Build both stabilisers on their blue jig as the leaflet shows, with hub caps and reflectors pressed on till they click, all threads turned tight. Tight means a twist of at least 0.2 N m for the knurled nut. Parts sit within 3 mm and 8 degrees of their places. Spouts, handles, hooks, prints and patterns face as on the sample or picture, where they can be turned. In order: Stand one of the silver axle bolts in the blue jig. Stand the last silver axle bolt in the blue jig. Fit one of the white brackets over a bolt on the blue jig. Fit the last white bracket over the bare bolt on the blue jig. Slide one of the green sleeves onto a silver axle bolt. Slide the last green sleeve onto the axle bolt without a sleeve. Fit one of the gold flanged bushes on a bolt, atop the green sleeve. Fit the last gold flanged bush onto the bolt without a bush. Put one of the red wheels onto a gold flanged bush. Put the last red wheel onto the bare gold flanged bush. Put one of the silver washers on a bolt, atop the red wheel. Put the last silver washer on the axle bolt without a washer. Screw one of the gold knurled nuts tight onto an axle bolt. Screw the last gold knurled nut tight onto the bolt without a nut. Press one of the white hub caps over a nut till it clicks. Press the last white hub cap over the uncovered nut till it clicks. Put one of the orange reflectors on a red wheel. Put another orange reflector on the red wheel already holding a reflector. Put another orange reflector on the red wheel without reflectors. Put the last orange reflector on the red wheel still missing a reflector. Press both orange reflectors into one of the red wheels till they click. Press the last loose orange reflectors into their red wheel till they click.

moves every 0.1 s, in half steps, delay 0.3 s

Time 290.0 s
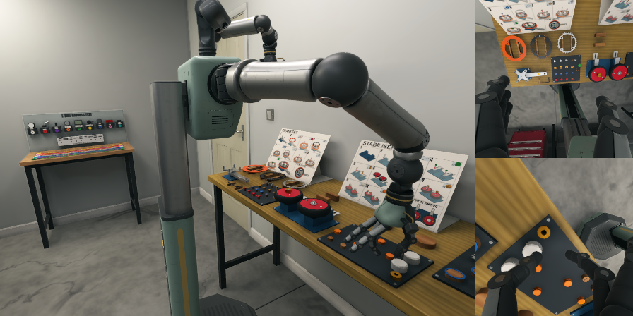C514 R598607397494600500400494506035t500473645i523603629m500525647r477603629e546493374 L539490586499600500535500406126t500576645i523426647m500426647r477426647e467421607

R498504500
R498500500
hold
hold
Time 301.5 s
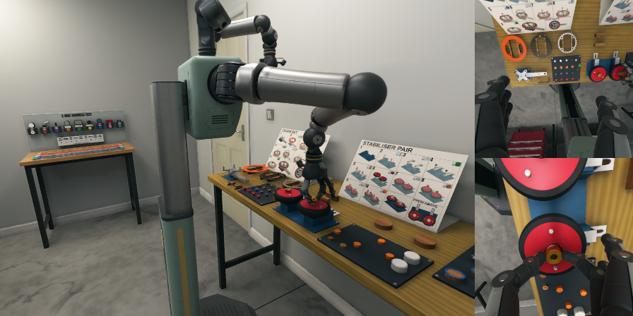C514 R568597473504600502588495547022t500480644i523578645m500519646r477577645e572500403 L539490586499600500535500406126t500576645i523426647m500426647r477426647e467420607

hold
hold
Ri500507496m500501500r500507497
Ri500514492m500501500r500516491
Rt500499500i500516491m500502500r500517491
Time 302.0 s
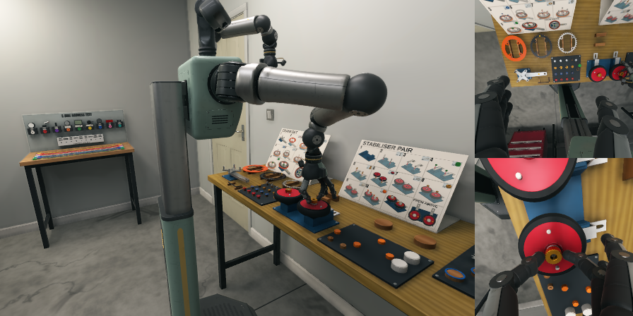C514 R568597473505600501592495538027t500477644i523578645m500521646r477577645e572501404 L539491586499600500535500406126t500576645i523426647m500426647r477426647e467420607

Ri500516490r500515490
Ri500512491r500511492
R498498500500496500500i500508493r500508494
R498498500500484500500i500504496
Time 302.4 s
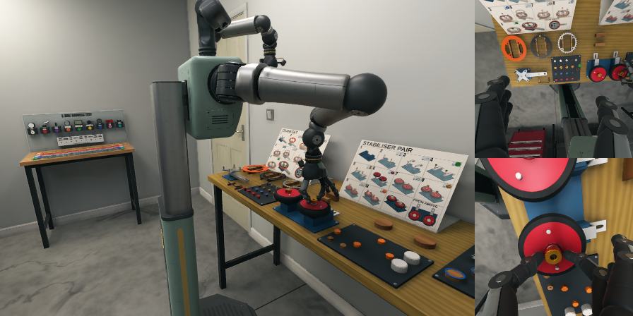C514 R568597473505600501592494539029t500476644i523592638m500523646r477593637e572501404 L539491586499600500535500406126t500576645i523426647m500426647r477426647e467420607

R498498498500468500500i500503498r500502498
R498496498500438500500i500502498r500502498e497490496
R498496498500410500500i500504496
R498498498500398500500
